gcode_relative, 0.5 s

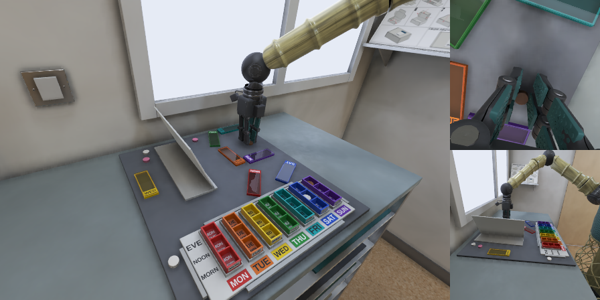R 799 -347 36, 1 0 -100, -31 -95 0, 19. Base. Camera 447 229 398, 52 -67 -53, -77 -64 4

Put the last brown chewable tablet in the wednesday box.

G91 G1 X-57.6 Y75.3 Z30.4 A0.0 B0.0 C0.0 S15.4
